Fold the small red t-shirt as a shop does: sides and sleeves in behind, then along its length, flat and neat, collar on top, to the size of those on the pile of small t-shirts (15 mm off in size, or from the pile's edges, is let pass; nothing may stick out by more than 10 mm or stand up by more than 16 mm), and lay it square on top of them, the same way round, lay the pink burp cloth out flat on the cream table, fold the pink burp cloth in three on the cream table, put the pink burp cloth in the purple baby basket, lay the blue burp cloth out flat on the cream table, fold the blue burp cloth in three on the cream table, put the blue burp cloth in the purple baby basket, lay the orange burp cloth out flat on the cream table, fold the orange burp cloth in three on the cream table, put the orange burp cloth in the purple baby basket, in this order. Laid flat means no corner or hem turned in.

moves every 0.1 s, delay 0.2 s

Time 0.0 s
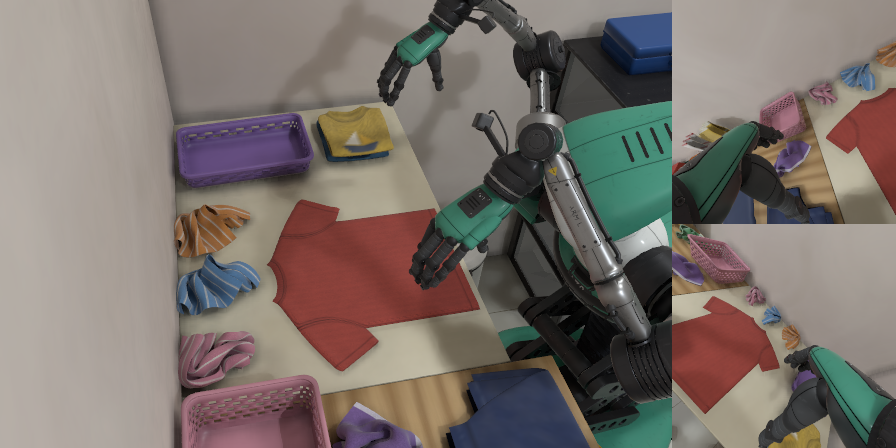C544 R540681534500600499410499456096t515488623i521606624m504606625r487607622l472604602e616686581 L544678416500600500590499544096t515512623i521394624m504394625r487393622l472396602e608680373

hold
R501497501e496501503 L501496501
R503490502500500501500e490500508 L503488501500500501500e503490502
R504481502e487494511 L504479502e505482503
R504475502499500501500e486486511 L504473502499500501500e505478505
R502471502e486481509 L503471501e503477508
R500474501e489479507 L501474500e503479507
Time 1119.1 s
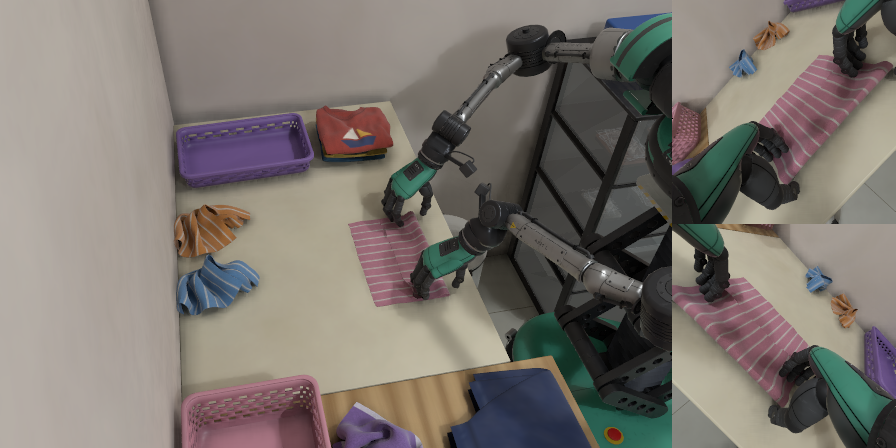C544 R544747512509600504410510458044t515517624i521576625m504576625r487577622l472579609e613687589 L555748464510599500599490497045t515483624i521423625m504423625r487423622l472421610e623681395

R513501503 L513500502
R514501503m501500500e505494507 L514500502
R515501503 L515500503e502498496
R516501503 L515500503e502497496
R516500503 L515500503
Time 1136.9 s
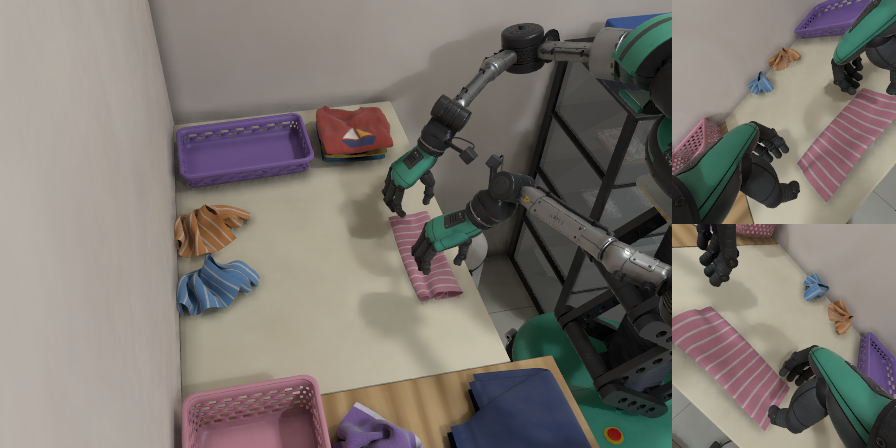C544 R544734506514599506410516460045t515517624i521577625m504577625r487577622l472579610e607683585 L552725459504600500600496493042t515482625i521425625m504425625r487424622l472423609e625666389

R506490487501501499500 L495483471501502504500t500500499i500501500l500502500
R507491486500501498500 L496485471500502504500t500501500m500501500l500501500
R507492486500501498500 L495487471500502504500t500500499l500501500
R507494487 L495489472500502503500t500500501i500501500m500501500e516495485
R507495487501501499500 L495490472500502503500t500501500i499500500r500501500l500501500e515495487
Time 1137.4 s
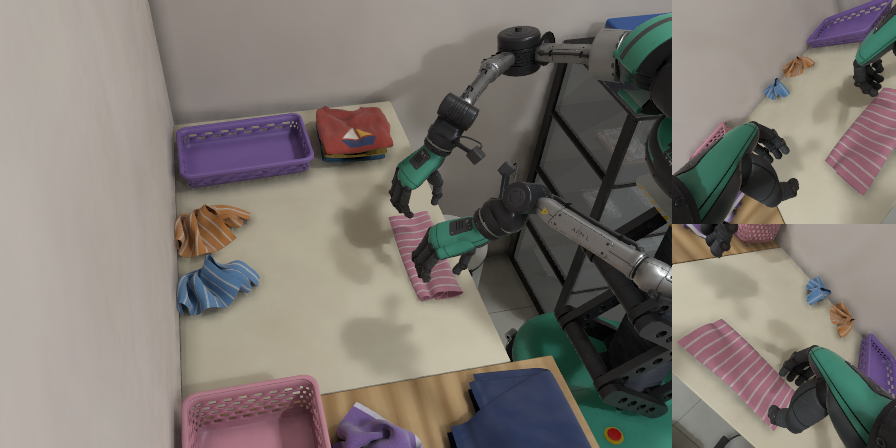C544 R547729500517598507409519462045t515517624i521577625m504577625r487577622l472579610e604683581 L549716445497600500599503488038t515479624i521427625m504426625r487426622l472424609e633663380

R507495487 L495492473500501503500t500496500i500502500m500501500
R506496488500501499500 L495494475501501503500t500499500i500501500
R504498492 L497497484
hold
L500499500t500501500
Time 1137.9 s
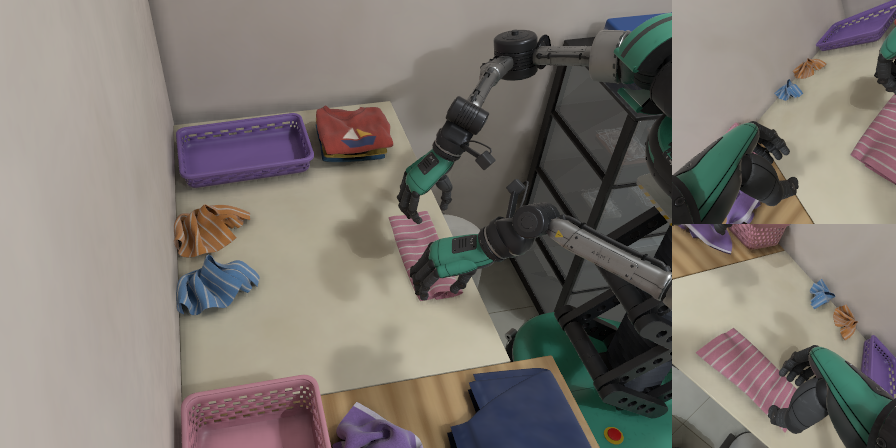C544 R551727493519598507409520464045t515517624i521577625m504577625r487577622l472579610e601683577 L546711431491600501599509486035t515477624i521428625m504428625r487427622l472425609e641662373

hold
hold
hold
hold
hold
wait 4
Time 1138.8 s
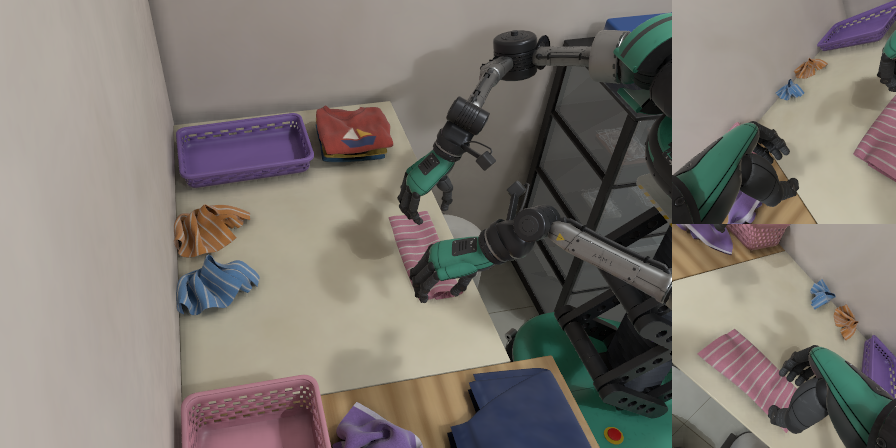C544 R551727493519598507409521464045t515517624i521577625m504577625r487577622l472579610e601683577 L546711430491600502599509486036t515478624i521428625m504428625r487427622l472425609e641663372

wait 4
R502505499t500499500i500501500m500501500r501501500l500501500
R504510499501500499500t500498500i500502500m500502500r501502500l500502500
R505513498r500502500e499501500
R504514498t500497500i500503500m500502500r500503500l501503500
R504516498500500499500
R504517499t500497500i500502500m500502500r500503500l500502500
R503518499501500499500i500502500m500502500l500501500
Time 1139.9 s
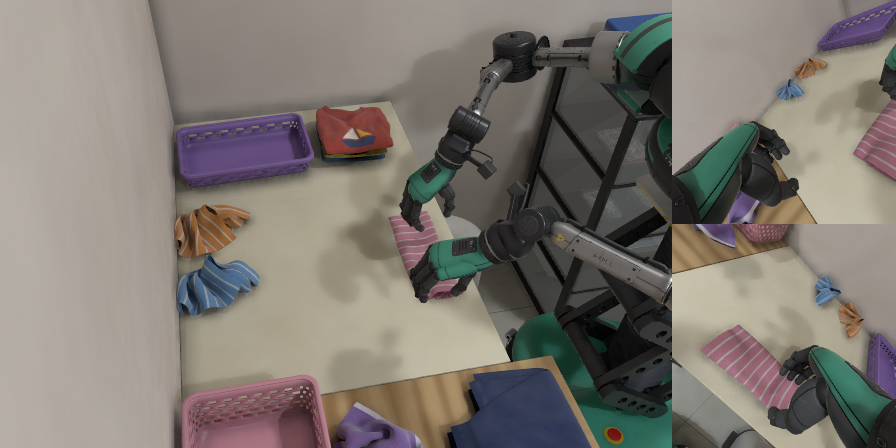C544 R553732493520598508409522464049t515515624i521579625m504579625r488579622l472581610e601684576 L546712430491600502599509486036t515478624i521428625m504428625r487427622l472425609e641663372

R502518499501500499500l500501500
R501517499
R501515501
R501514501
R501512501
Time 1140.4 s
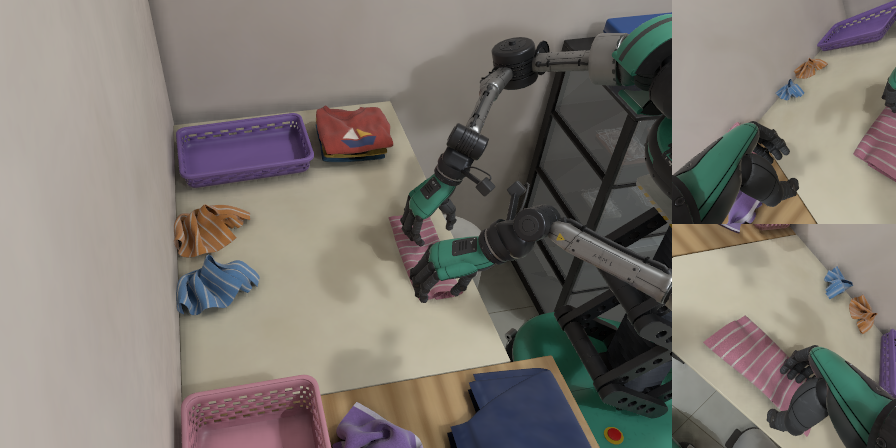C544 R554741492522597509410524464054t514512624i522582625m504581625r488582622l472584610e602688575 L546711430491600502599509486036t515478624i521428625m504428625r487427622l472425609e641663372

R500507500
R500502500
R504501501
R507501502m500501500
R510501502i499501501
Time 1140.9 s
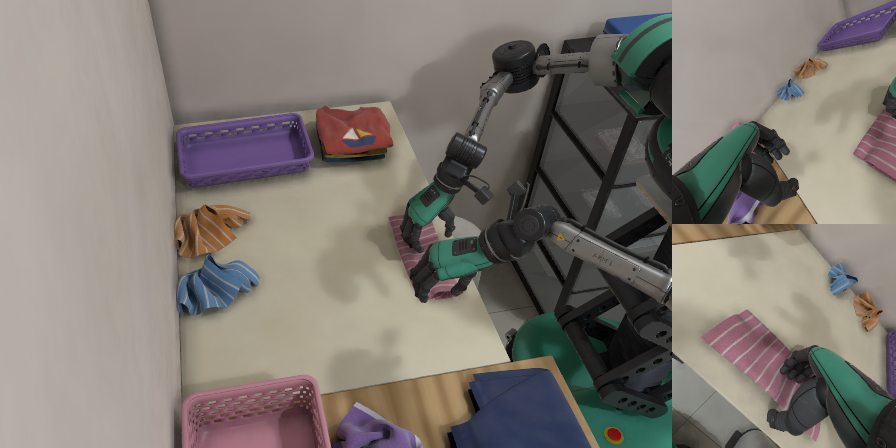C544 R554746492522597509410524464054t514512624i521581625m504581625r488582622l473584610e602689575 L546711430491600502599509486036t515478624i521428625m504428625r487427622l472425609e641663372

R512501502
R513501502
R514501503i500499500
R514501504
R514501503
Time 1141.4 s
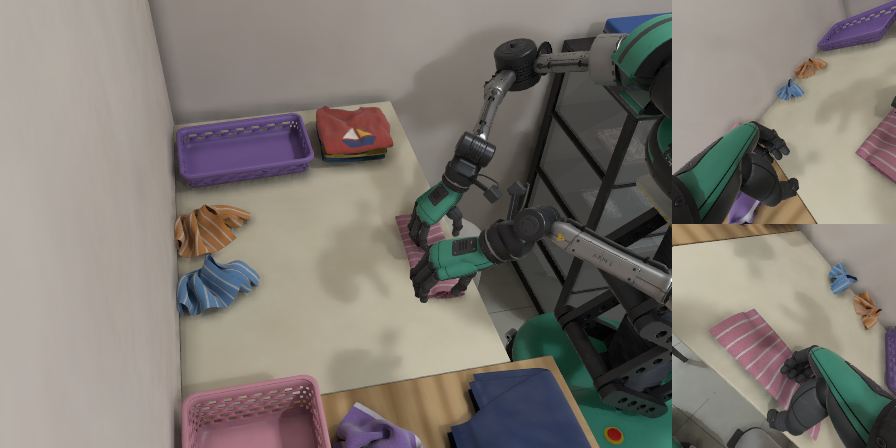C544 R559746493521597509410523464055t514512624i520583626m504582625r488582622l473584610e604689578 L546711430491600502599509486036t515478624i521428625m504428625r487427622l472425609e641663372

R515501503
R515501503i501499500
R513501503
R512501502e502496504
R511501502
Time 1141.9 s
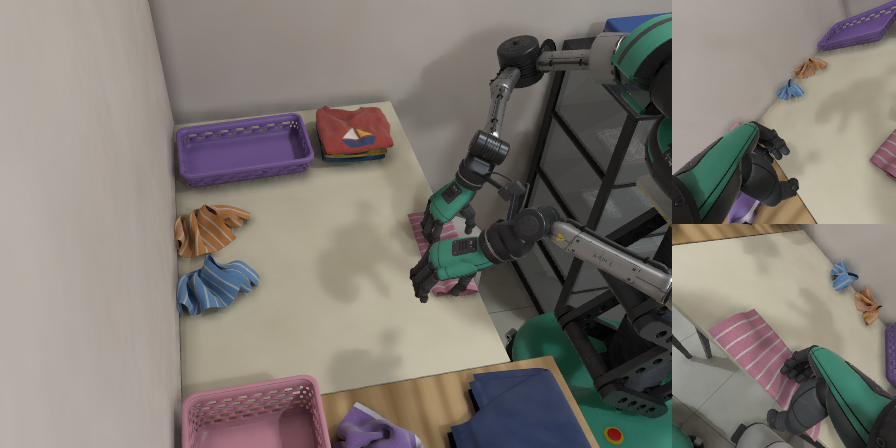C544 R566746495522597509410523464054t514512624i521582625m504582625r488582622l473584610e606689581 L546711430491600502599509486036t515478624i521428625m504428625r487427622l472425609e641663372

R510501502
hold
hold
hold
hold
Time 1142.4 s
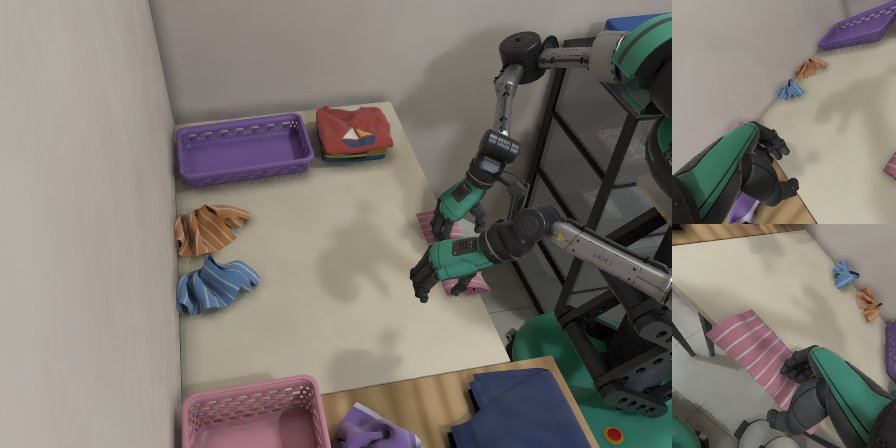C544 R571746496522597508410523464054t514512624i521581625m504582625r488582622l473584610e608688583 L546711430491600502599509486036t515478624i521428625m504428625r487427622l472425609e641663372

hold
hold
R502503501498500506500t501501500i500499500m500499500r500499500l500499500
R502504502496500512500t501502500i500498500m500498500r500498500
R503505503495500515500t501505500m500499500r500494500l500494500
R503505502495500516500t500501500m500499500r500499500l500500499
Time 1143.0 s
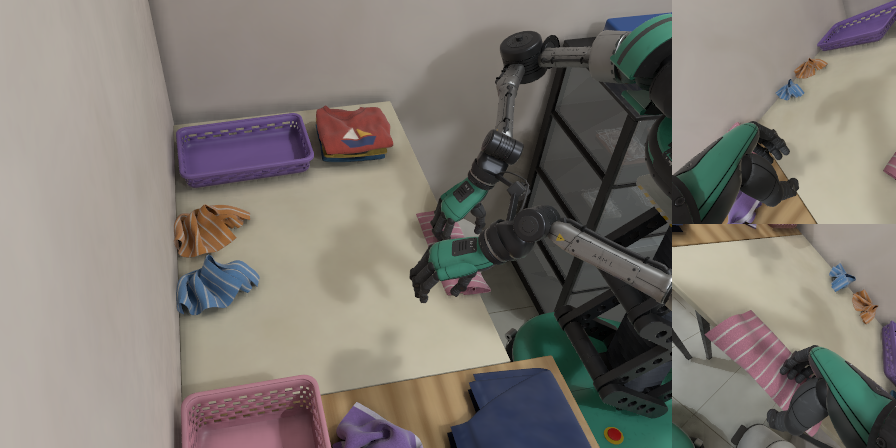C544 R571747496516599506409517463053t515513624i521580625m504581625r488582622l473583610e608689584 L546711430491600502599509486036t515478624i521428625m504428625r487427622l472425609e641663372

R502505501495500515500l500500499
R502505501495500514500l500502500
R502505502495500513500
R502505502495500513500
R502505502495500513500m500500501
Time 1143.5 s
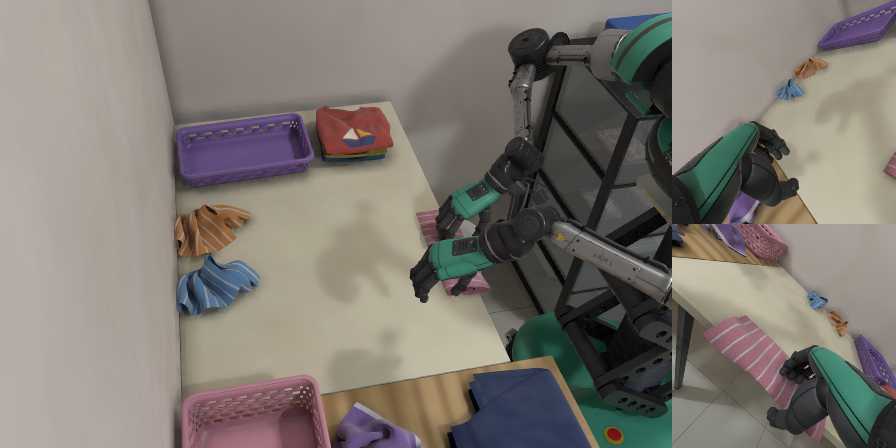C544 R571749496490599496408489463050t515514624i521579625m504580625r488580622l472582609e615691591 L546711430491600502599509486036t515478624i521428625m504428625r487427622l472425609e641663372

R502505501495500513500
R501505501496500513500
R500505501496500512500t500501500r500499500
R500505500496500512500
R500505500496500512500t500503500i500497500m500497500r500497500l500498500
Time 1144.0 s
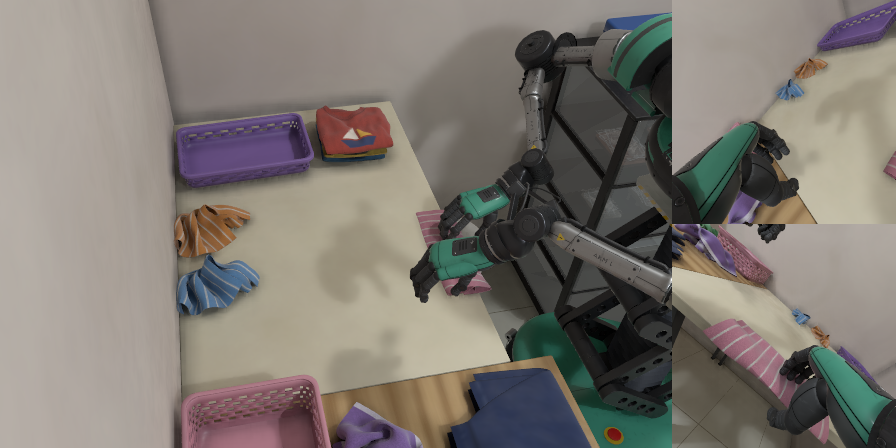C544 R571751496467594487413465465050t515514624i521579625m504579626r488580622l472582609e622694594 L546711430491600502599509486036t515478624i521428625m504428625r487427622l472425609e641663372

R498503500495500513500i500499500m500499500r500494500l500494500e505507499
R497502499494500515500t500509499i500495499m500497499l500494500
R497502499494500514500t500504500i500496500m500495500l500498500
R498502499496500511500t500503500i500496500m500495500r500496500l500496500
R498501499496500510500t500502500i500496500m500495500
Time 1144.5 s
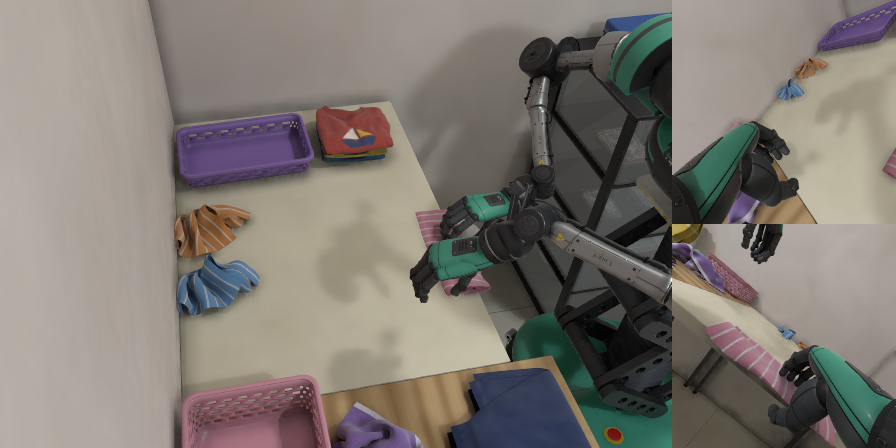C544 R570752495446582479424442470041t515520624i521576625m504577625r488574622l472576609e625698594 L546711430491600502599509486036t515478624i521428625m504428625r487427622l472425609e641663372

R499500499497500509500t500503500i500496500m500495500r500495500l500496500
R497498499499500502500i500496500m500495500r500495500l500496500
R496496499502500494500t500503500i500496500m500495500r500495500l500496500
R497495499503500491500t500503500i500496500m500496500l500495500
R498495499504500490500i500496500m500496500r500497500l500496500
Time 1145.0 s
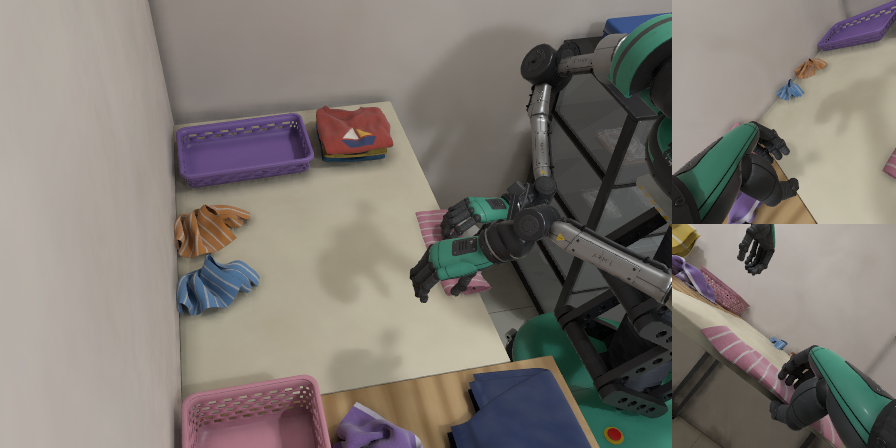C544 R568752495438575475431433472031t515523624i521570625m504569625r488568622l472571610e627701593 L546711430491600502599509486036t515478624i521428625m504428625r487427622l472425609e641663372

R498495500504500490500t500503500i500496500
R499495500504500490500t500503500i500496500m500496500r500497500l500497500
R498495499504501488500t500503500i500496500e490490499
R498493498504500487500t500504500i500496500m500496500r500497500l500496500
R499493499502500494500
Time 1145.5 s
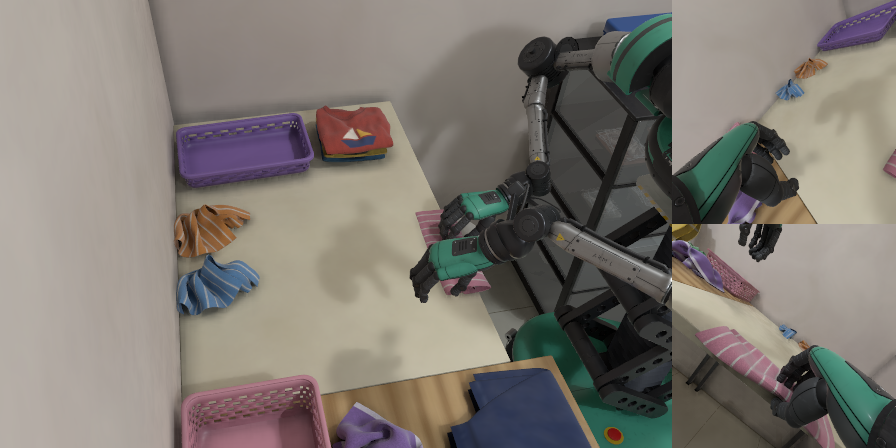C544 R567750495453586481420449468021t515527624i521564625m504563625r488563622l472565610e624697594 L546711430491600502599509486036t515478624i521428625m504428625r487427622l472425609e641663372

R500494500499500504500t499504500i500495500m500496500r500496500l500496500
R500496501496500511500t499504500
R501498501495500515500i500495500m500495500r500495500l500495500
R501499500495500514500i500495500m500495500r500495500l501494500
R500499500496500511500t500499500i500495500m500494500r500495500l501494500
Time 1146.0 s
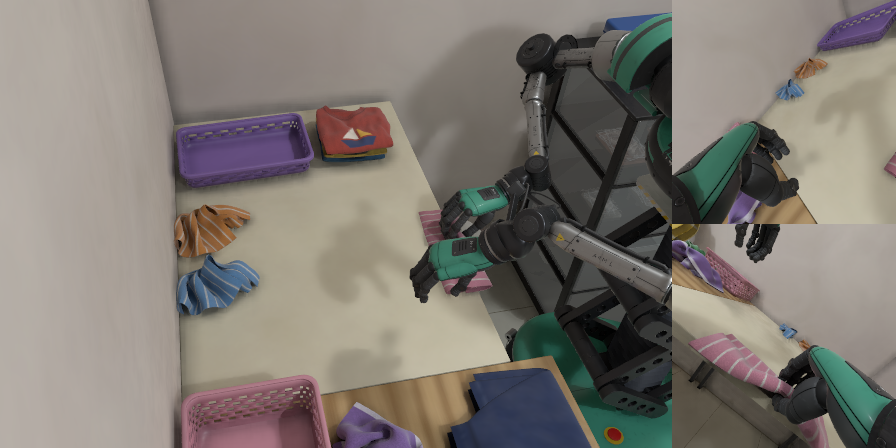C544 R567747494451585481421448469011t515532624i521558625m504558625r488558622l472560610e623695594 L546711430491600502599509486036t515478624i521428625m504428625r487427622l472425609e641663372

Rt500501500i500494500m500494500r500495500l500494500
Ri500494500m500494500r500495500l500494500
Ri500494498m500495499r500495500
Rt501512497i499495498m500498498r500496500
Rt501513497m500499499
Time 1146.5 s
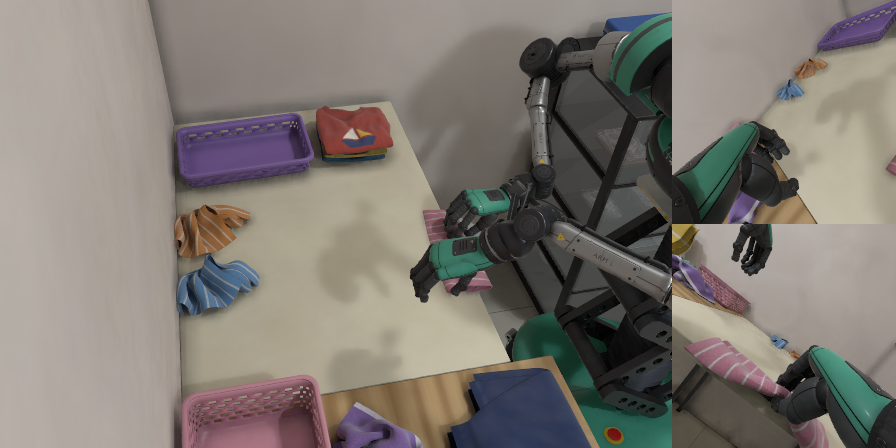C544 R567746494441578477428437472005t515529625i521549625m504549626r488550622l472551610e625698594 L546711430491600502599509486036t515478624i521428625m504428625r487427622l472425609e641663372

hold
R498500499
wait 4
R495496499501500498500
R492491498502500494500
R490487498503500492500
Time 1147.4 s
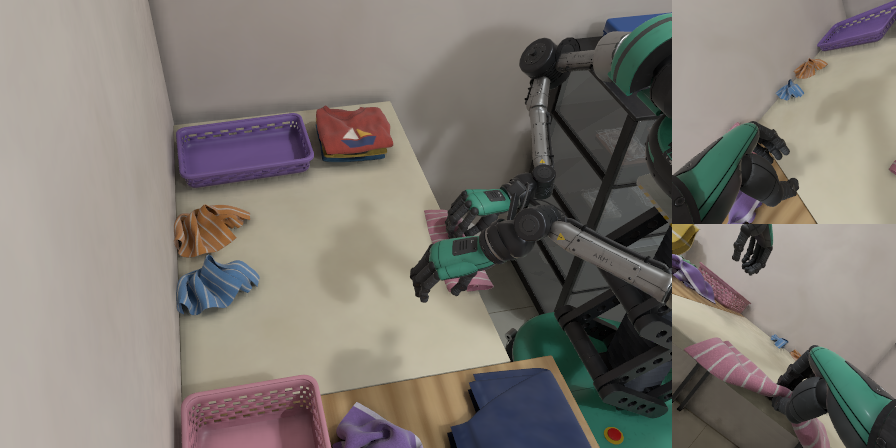C544 R567747494442578477428437472002t514531625i520548624m504548625r488547622l472549610e625698594 L546711430491600501599509486036t515478624i521428625m504428625r487427622l472425609e641663372

R492487498503500491500t501511497i500496499m500498499
R492484498504500490500t501511497
R491482499504500489500t501512497i500494498m501497499
R490480498504500488500t502513496i499493497m501496498
R489479498504500487500t502512497e484484496
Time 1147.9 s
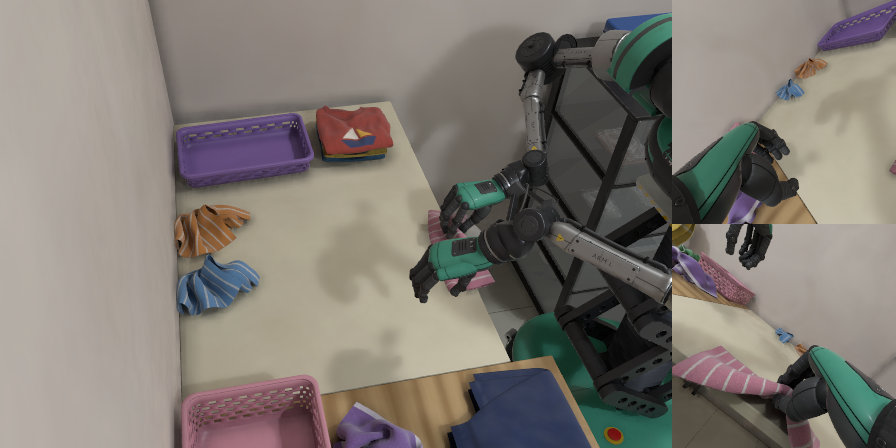C544 R563741493453586482420450468000t515534624i521550625m503549625r488547622l472549610e622694594 L546711430491600502599509486036t515478624i521428625m504428625r487427622l472425609e641663372

R488479498504500488500t502515496i499492497m500495498
R488479499504500488500t502517495i499491497
R489480499504500489500t502514496i499491497
R490481499503499490500
R491483500503500491500t501513496i499492497
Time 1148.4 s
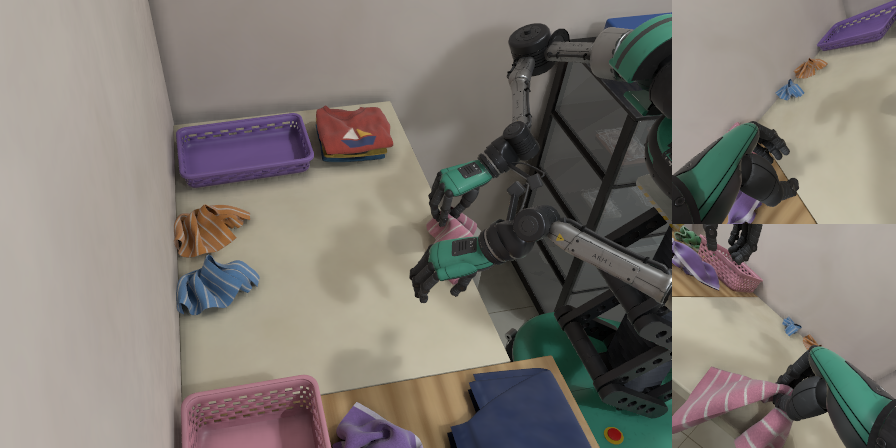C544 R558731493473596489411471465000t515535625i521549625m504549626r488547622l472549610e614687591 L546711430491600502599509486036t515478624i521428625m504428625r487427622l472425609e641663372

R492484499503500492500
R495490499502500495500
R498496500
hold
hold
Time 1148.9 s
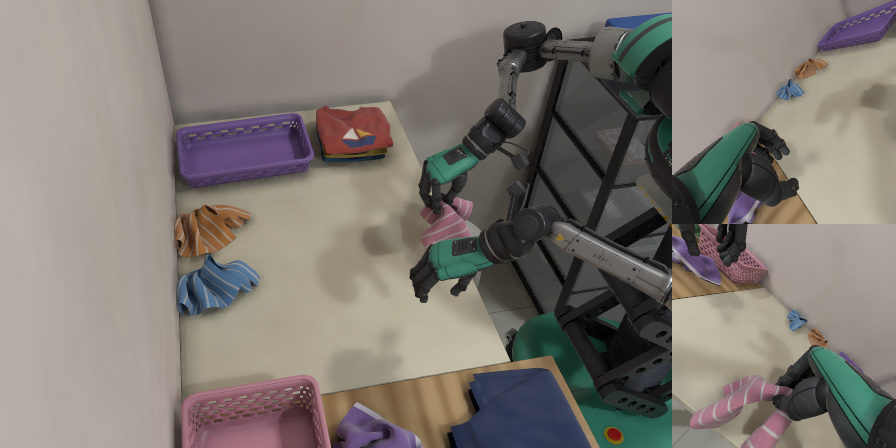C544 R554723493487599495408486463000t514534625i520549625m503549626r488547622l472549610e609683587 L546711430491600502599509486036t515478624i521428625m504428625r487427622l472425609e641663372

hold
hold
hold
hold
hold
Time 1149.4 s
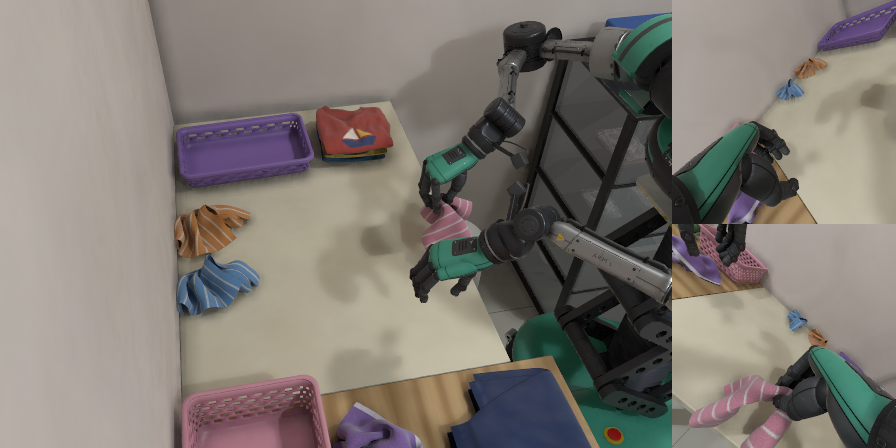C544 R554723493487599495408486463000t514534625i520549625m503549626r488547622l472549610e609683587 L546711430491600502599509486036t515478624i521428625m504428625r487427622l472425609e641663372

hold
hold
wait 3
R501497500499497501500 L500499499
R501494499498494503500 L500498498
R501493499497492504500 L500497497
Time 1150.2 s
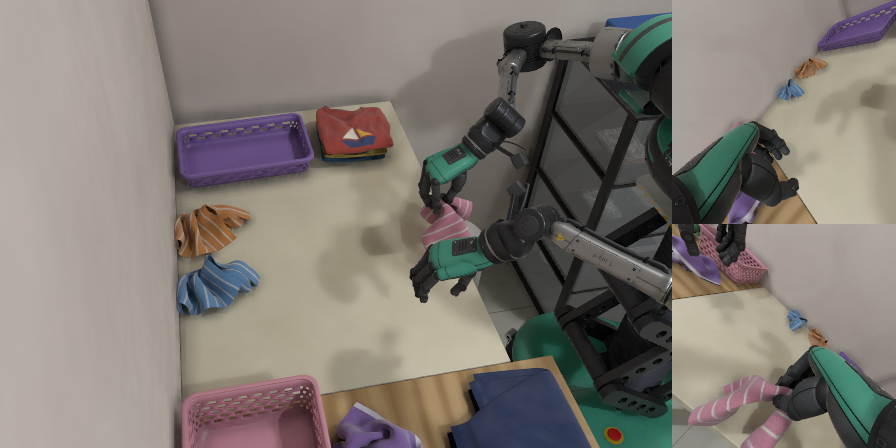C544 R554723493487599495408486463000t514534625i520549625m503549626r488547622l472549610e609683587 L546711430491600502599509486036t515478624i521428625m504428625r487427622l472425609e641663372

R501494500497492504500 L500497496
R501494500497492503500 L500497496
R500493500497492503500 L500497497
R500493499497492504500 L500497497
R501494500497492504500 L500497496
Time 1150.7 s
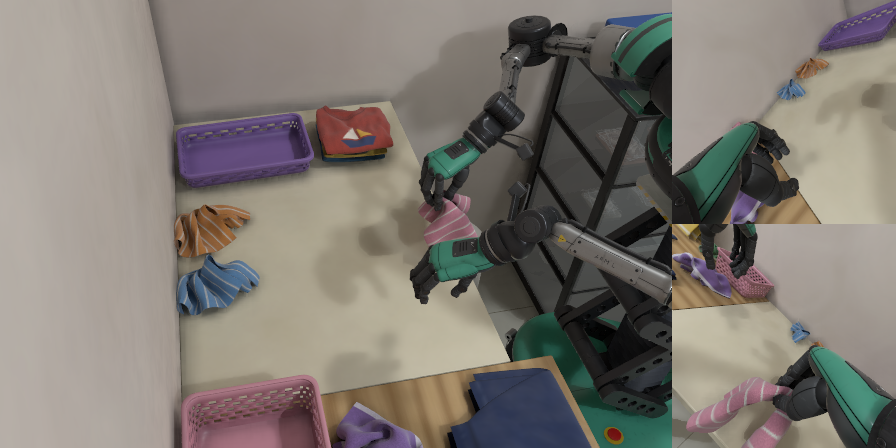C544 R554720492482598488415479453000t514534625i520549625m503549626r488547622l472549610e612682591 L546710429491600502599509486036t515478624i521428625m504428625r487427622l472425609e642663372

R501494499497491504500 L500497496
R501494500497491504500 L500497496
R501494499497490505500 L500497496
R500494499497490505500i500493497 L500497496
R500495499496490505500 L500496496
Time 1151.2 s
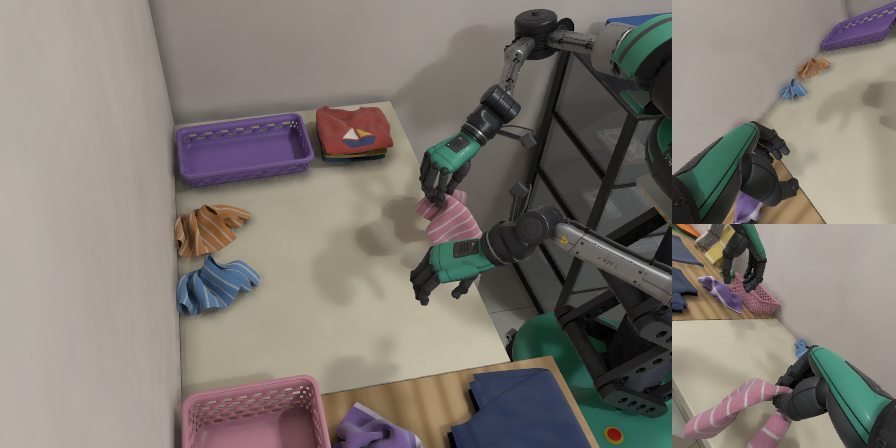C544 R554717492478595480425470441000t514534625i520549625m503549626r488547622l472549610e616680596 L546709427491600502599509486036t515478624i521428625m504428625r487427622l472425609e643662371

R501497500496489505500 L500496495
R502498500496488504500 L500496495
R501499499497488503500e504491505 L499496495
R500499499497488502500 L499496495
R500500499497487501500 L500496495
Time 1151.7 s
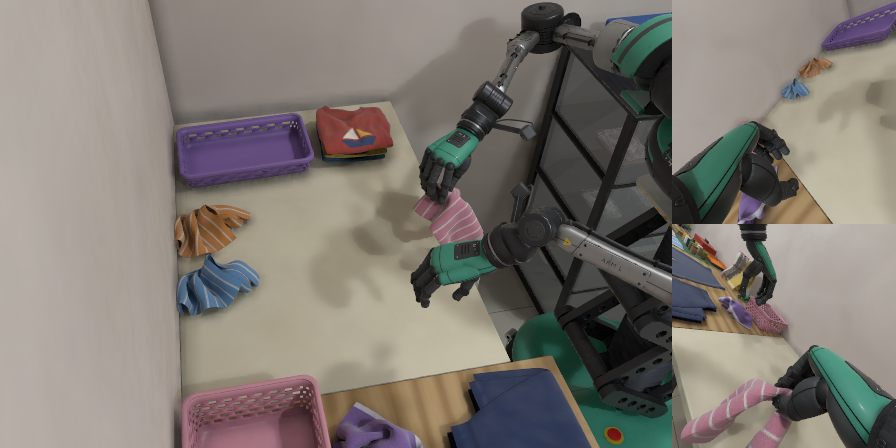C544 R555715491475592469441460430000t515533625i521548625m503548626r488547622l472549610e620677599 L546707424491600502599509486036t515478624i521428625m504428625r487427622l472425609e644662371

R501500498497486500500 L500496495
R501500498497486500500 L499496495
R501499498497486501500 L499496494
R501500499498485501500 L500496494
R502499498498485500500 L500496495
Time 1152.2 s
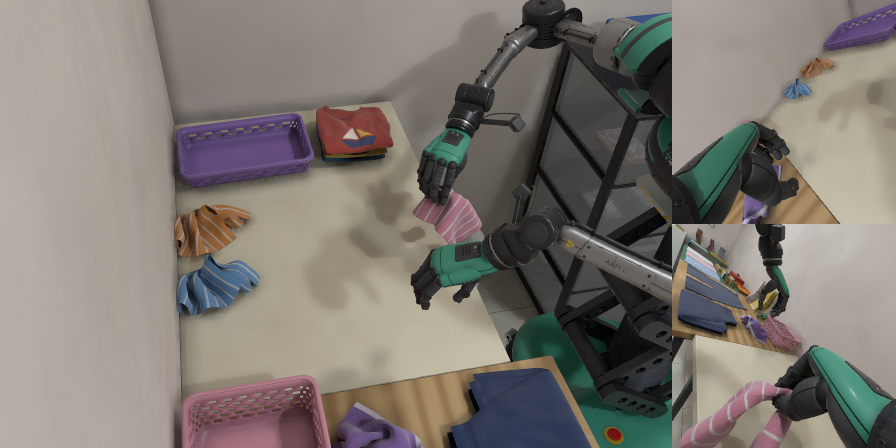C544 R555714490481589459459455421000t515533625i521548625m503548626r488547622l472549610e620675599 L546705422491600502599509486036t515478624i521428625m504428625r487427622l472425609e645661370

R502499498497486500500 L500496495
R502499499497486500500 L500496495
R502500499497486500500 L500496495e502495499
R502500498497487500500 L500496495
R501499498497488501500 L500496496
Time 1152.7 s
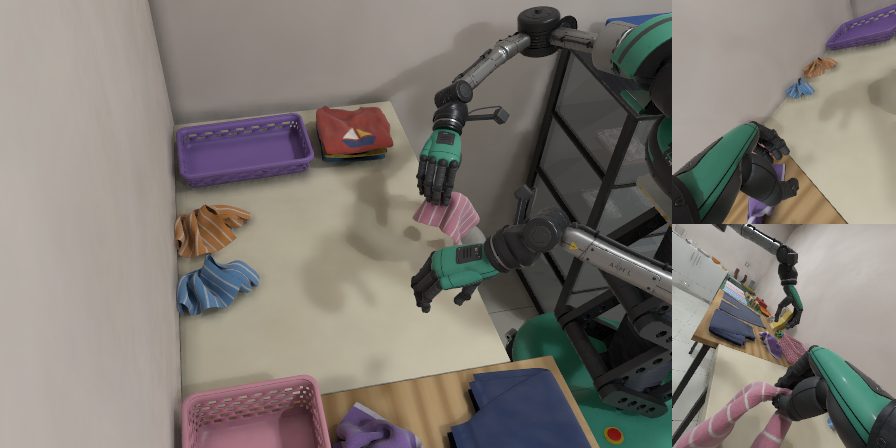C544 R556714489492587452481451415000t515533625i521548625m503548626r488547622l472549610e617680596 L545703419491600502599509486036t515478624i521428625m504428625r487427622l472425609e646661369

R501500499498488501500 L500497496
R501500499498488500500 L499497495
R502500498498489500500 L499497495
R502499498498490500500 L500497496
R502500499499490500500e491501490 L500497497
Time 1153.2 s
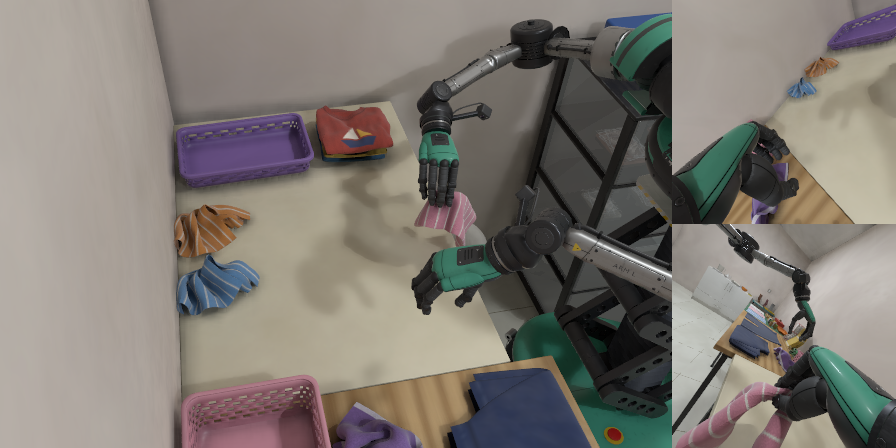C544 R557714488503585447501447415000t515533625i521548625m503548626r488547622l472549610e613685591 L545702416491600502599509486036t515479624i521428625m504428625r487427622l472425609e647660369

R502500499499490500500 L500496496
R502500499498490500500 L500496496
R501500499498491500500 L500498496
R501500499498491500500 L500498497
R502499499499491500500 L500497497
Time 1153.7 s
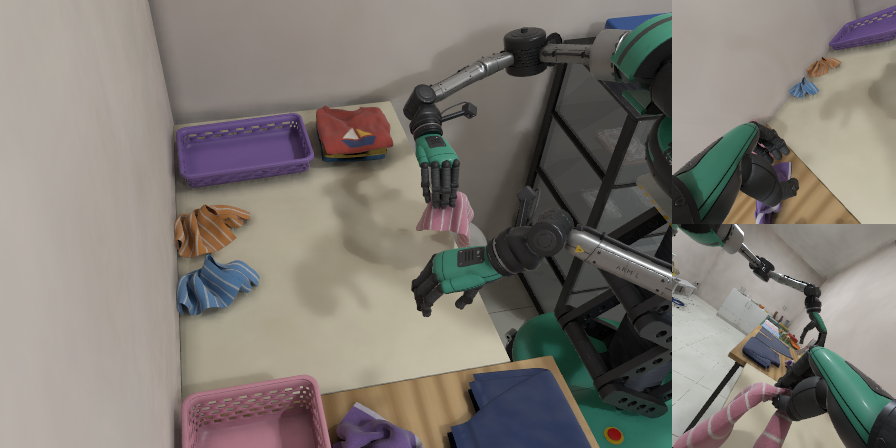C544 R558714487512583446516445418000t515533625i521548625m503548626r488547622l472549610e609687586 L545700414491600502599509486036t515478624i521428625m504428625r487427622l472425609e648659369

R502499499499492500500 L500497497
R501500498499492501500 L500497497
R501500499
R501500500500498500500
hold
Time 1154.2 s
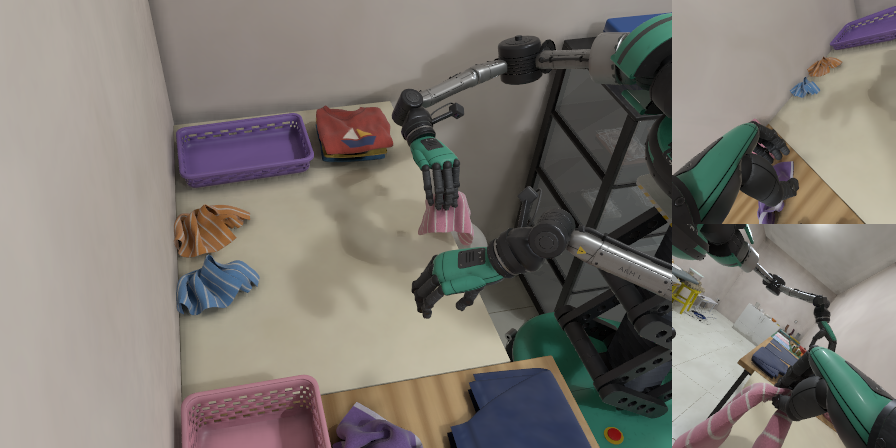C544 R559714487520582447529443423000t515533625i521548625m503548626r488547622l472549610e605688580 L545699412491600502599509486036t515479624i521428625m504428625r487427622l472425609e648659368

R500499500
hold
hold
hold
hold
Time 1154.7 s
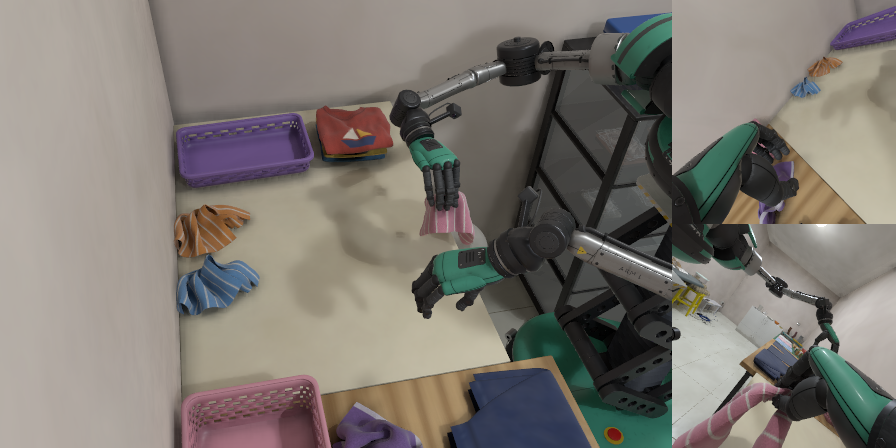C544 R559714487521582447531443424000t515533625i521548625m503548626r488547622l472549610e605688579 L545699412491600502599509486036t515478624i521428625m504428625r487427622l472425609e648659368

hold
hold
hold
hold
hold
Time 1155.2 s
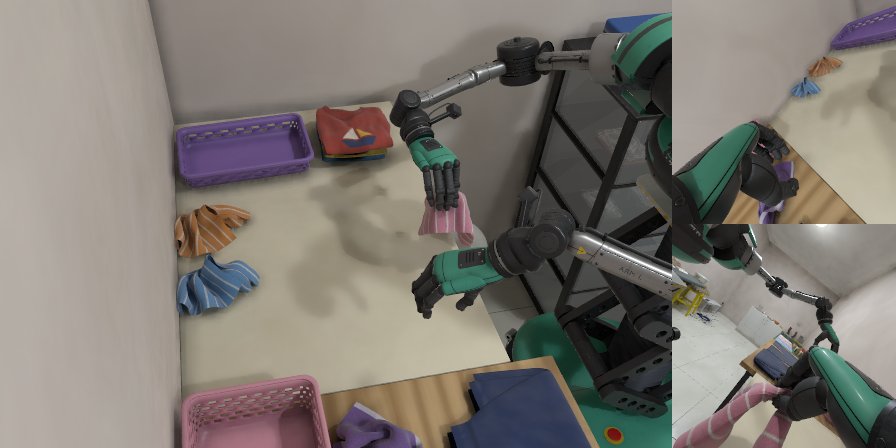C544 R559714487521582447531443424000t515533625i521548625m503548626r488547622l472549610e605688579 L545699412491600502599509486036t515479624i521428625m504428625r487427622l472425609e648659368

hold
R505501499498501499500
R510503498496502499500
R513505498495502499500
R512505498495502498500
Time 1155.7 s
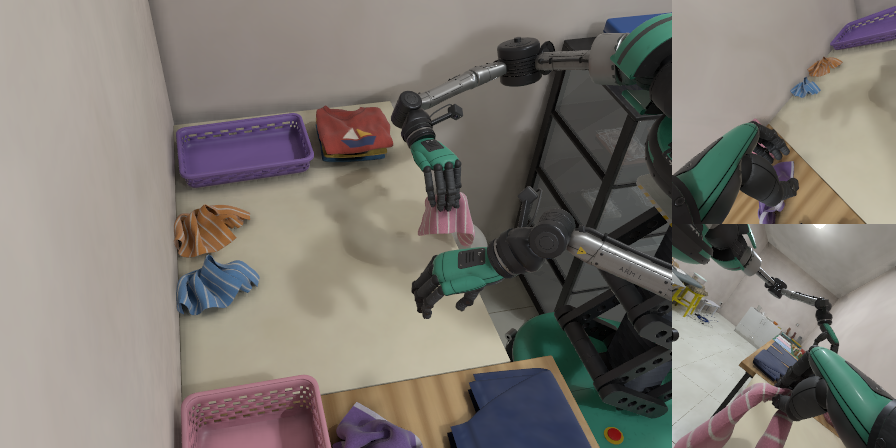C544 R560715486522581445529441425000t515533625i521548625m503548626r488547622l472549610e605689580 L545699412491600502599509486036t515479624i521428625m504428625r487427622l472425609e648659368

R511506498494503498500
R511507498494503498500
R509508499494502498500
R507509500494502498500e510513503
R505512501495502498500e510515501
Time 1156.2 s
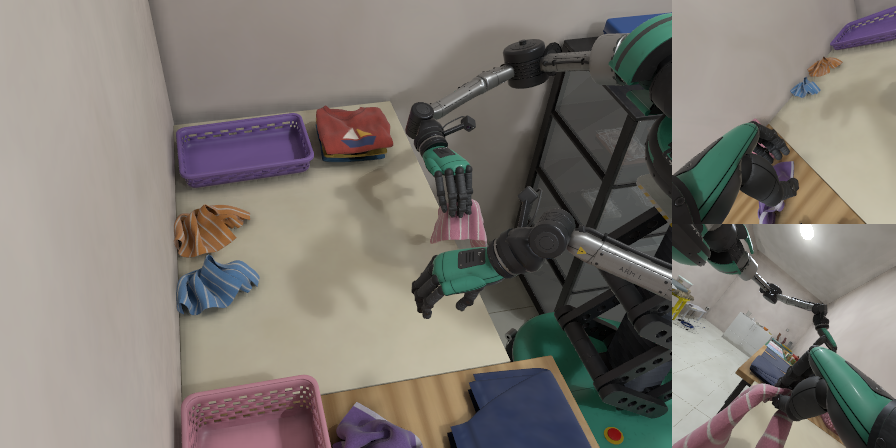C544 R566718485521574436524433430000t515533625i521548625m503548626r488547622l472549610e611693584 L545699412491600502599509486036t515478624i521428625m504428625r487427622l472425609e648659368

R504513502496502499500e509514500
R503515502496501499500e509515498
R503518503496501499500e509517496
R502519503496502499500e510518495
R502518504497502499500e511518494
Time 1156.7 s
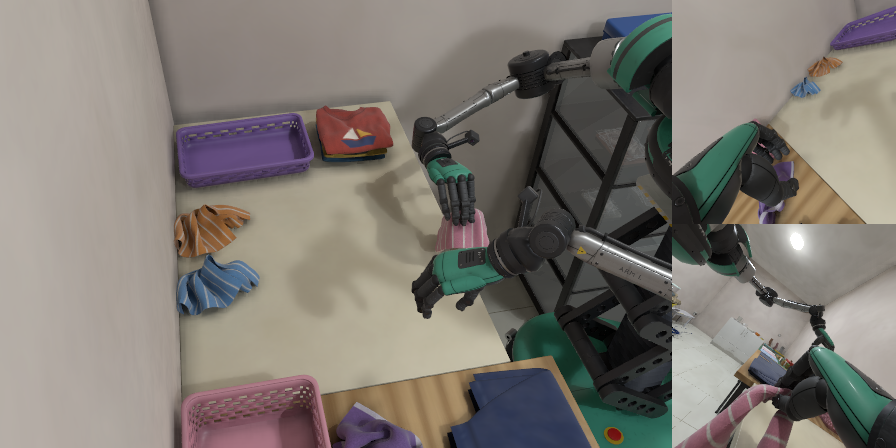C544 R569724485521568429520426435000t515533625i521548625m503548626r488547622l472549610e615700585 L545699412491600502599509486036t515479624i521428625m504428625r487427622l472425609e648659368

R504517504498501499500e511516495
R506516504499501500500
R506514505500502500500
R507513506
R508512506500501500500
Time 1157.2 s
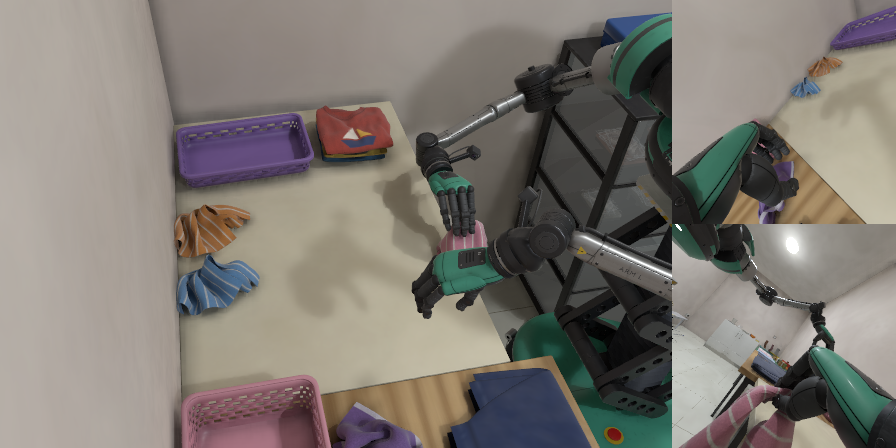C544 R570734487520564426517423438000t515533625i521548625m503548626r488547622l472549610e621708583 L545699412491600502599509486036t515479624i521428625m504428625r487427622l472425609e648659368

R509511505500501500500
R508510505500502500500
R507509505
R506508506500502500500
R506507506
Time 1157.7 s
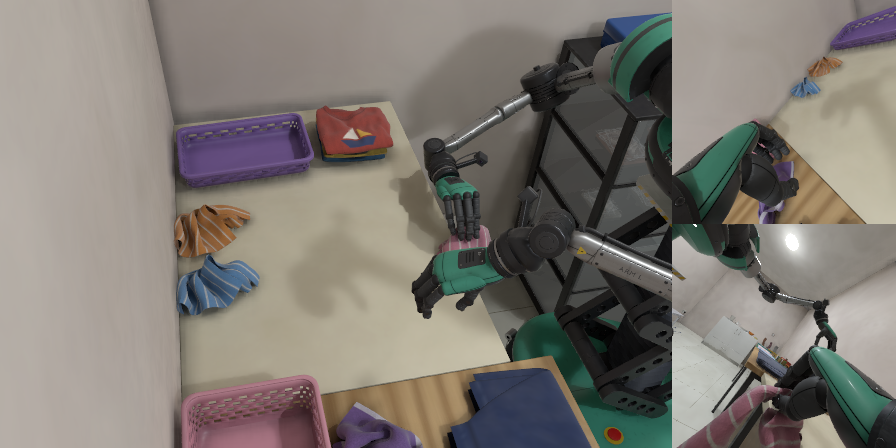C544 R574740490518564425515423438000t515533625i521548625m503548626r488547622l472549610e626709586 L545699412491600502599509486036t515478624i521428625m504428625r487427622l472425609e648659368

R507508506500501500500
R506507505500501500500
R504504503
hold
hold
